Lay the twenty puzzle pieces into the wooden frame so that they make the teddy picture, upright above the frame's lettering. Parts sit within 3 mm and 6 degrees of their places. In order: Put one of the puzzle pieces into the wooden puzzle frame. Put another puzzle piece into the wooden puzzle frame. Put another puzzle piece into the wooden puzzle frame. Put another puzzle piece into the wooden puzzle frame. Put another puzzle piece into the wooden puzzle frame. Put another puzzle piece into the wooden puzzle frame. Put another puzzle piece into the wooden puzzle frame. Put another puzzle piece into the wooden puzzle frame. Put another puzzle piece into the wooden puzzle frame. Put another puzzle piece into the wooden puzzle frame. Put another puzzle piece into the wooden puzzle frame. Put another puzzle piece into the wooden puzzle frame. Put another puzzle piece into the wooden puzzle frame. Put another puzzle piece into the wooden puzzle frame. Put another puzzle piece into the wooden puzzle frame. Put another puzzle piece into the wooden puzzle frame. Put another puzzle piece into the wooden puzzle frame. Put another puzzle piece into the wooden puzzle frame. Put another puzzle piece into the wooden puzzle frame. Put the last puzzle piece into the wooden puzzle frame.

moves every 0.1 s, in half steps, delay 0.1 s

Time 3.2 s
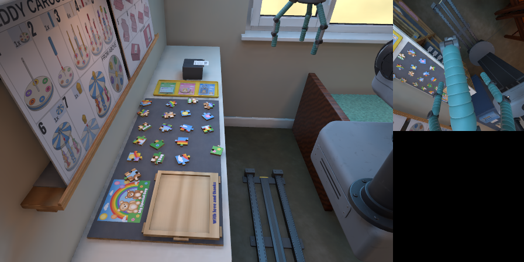C538 R581572452500600501600500495128e601485398

hold
B502500502
B509500508
B518500516
B527499525
B536499532
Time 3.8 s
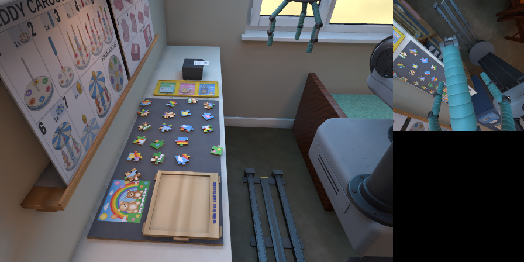C538 R577572456500600501600500499128e600485401

B544498539
B550496545
B556494551
B561491554
B564487557
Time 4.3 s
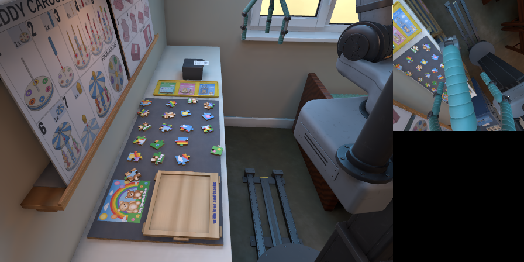C538 R557572475500600501599500515128e588485423

B566484559
B566482560
B564479560
B561476558
B557475555
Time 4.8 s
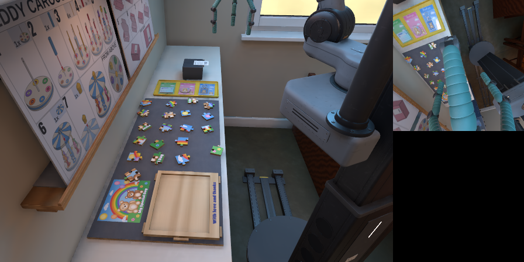C538 R531572497500600501593500537128e574485453

B553475552
B546475547
B539476541
B532480534
B525483527
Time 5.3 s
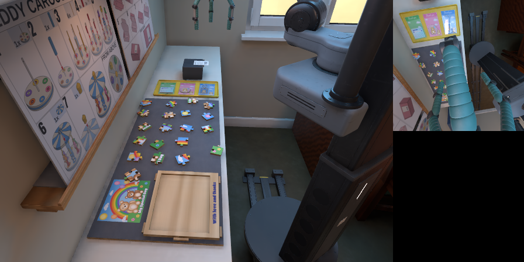C538 R515572509500600500585500553128e562485475

B517487520
B510493512
hold
hold
hold
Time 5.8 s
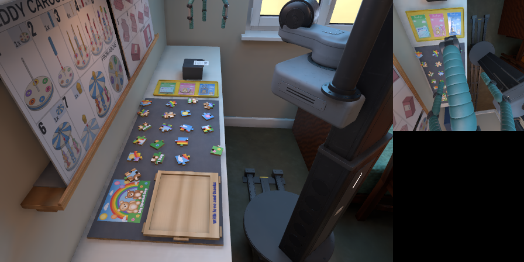C538 R510572512500600500582500557128e559485481

hold
hold
hold
hold
hold
R500506500e500506500
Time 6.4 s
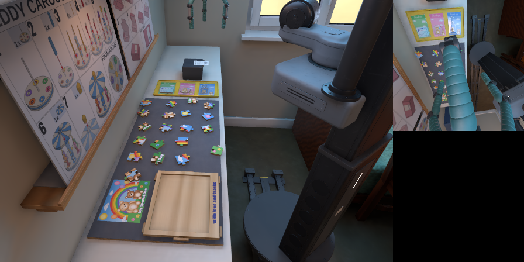C538 R510572512500600501582500557128e559485481

R500518500e500516500
R500528500e500528500
R500534500e500536500
R500542500e500540500
R500552500e498542500
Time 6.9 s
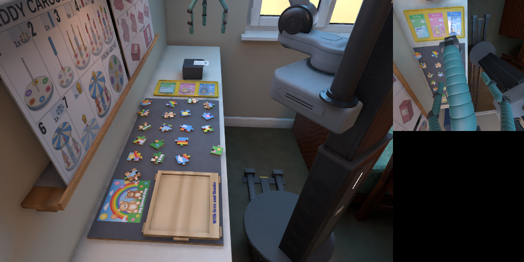C538 R510578512500600500582500557128e559491481

R500550500e498542500
R500542500e500542500
R500540500e502542500
R500540500e502542500
R500542500e500542500
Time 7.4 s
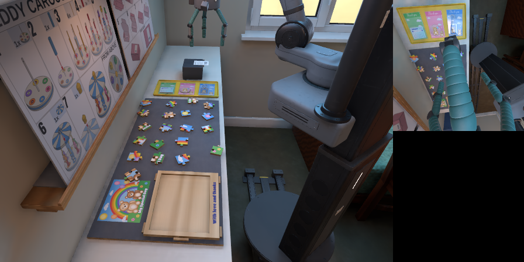C538 R510590512500600501582500557128e559502481

R500544500e500542500
R500540500e500542500
R500540500e500542500
R500542500e500542500
R500544500e500542500
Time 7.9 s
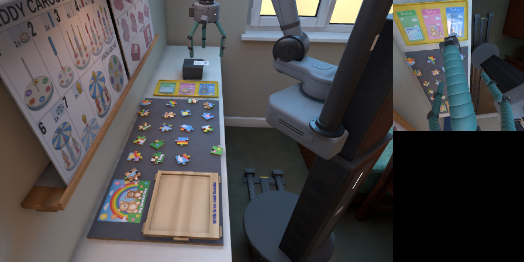C538 R510602512500600501582500557128e559514481

R500540500e500542500
R500542500e500542500
R500542500e500542500
R500540500e500542500
R500540500e500540500
